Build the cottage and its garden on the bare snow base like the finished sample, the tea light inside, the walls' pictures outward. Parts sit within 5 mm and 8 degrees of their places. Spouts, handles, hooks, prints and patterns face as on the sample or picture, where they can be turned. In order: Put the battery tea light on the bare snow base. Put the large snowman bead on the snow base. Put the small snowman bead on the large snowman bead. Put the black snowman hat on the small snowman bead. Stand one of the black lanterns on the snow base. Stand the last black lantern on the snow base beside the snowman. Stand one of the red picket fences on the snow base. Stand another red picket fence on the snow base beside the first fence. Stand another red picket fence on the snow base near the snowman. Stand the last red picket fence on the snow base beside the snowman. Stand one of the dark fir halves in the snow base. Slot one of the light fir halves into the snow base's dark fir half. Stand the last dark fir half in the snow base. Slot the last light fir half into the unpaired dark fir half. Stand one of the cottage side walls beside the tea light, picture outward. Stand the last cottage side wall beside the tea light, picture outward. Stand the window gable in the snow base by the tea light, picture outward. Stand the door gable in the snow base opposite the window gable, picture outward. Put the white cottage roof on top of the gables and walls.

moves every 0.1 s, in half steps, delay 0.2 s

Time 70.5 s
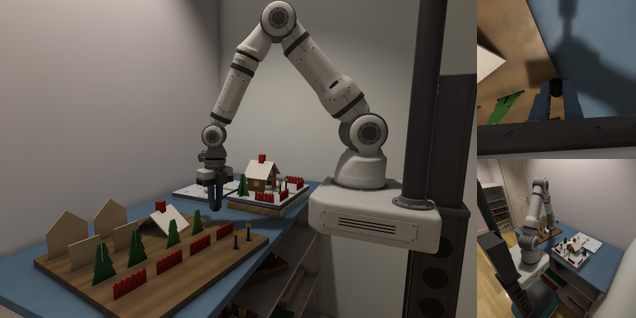C510 R481580490501600499579500561016e528442487

R478482624502506500500
R477482626502506498500
R477482626502506498500
R478482624500506500500
R478482624500506500500
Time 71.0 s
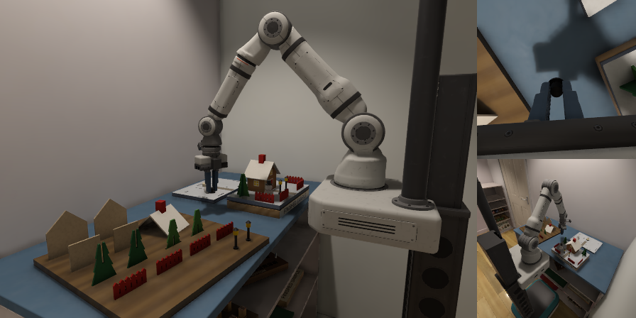C510 R475575524501600500582499557016e529445504

R478482624502506500500
R478484622502506500500
R479492608
R483502588500504500500
R491516553
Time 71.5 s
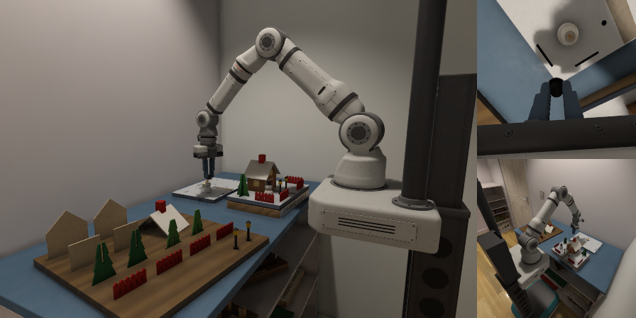C510 R469571556501600499585500552016e528453519

R495522522502502500500
R499516506
hold
hold
hold
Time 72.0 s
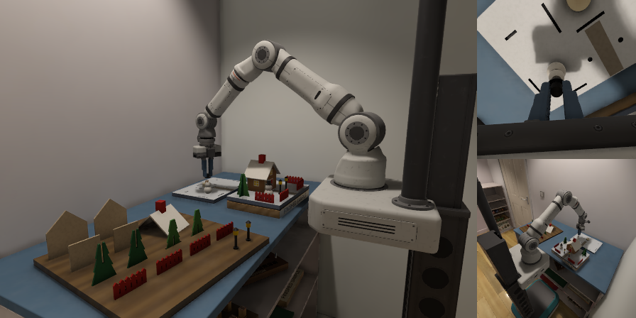C510 R468575566501600500586499551016e527458524

R500506498
R500512498
R500512498
R500510500
R500508500
